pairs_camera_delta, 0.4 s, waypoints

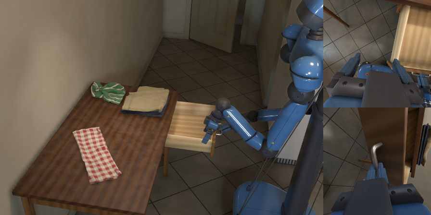R 384 143 2262, -82 40 42, -55 -75 -36, 11. L 242 155 1932, -33 76 56, 20 -53 83, 94. Base. Camera 2041, 3 -84 -54

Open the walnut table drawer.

R: position x=+15 y=+2 z=+1 rotation rx=+0.2 ry=+0.4 rz=-0.3 grip=-10 | L: position x=+1 y=-1 z=+0 rotation rx=+0.0 ry=+0.0 rz=+0.1 | base forward=+0 left=+0 turn_left=+0.0
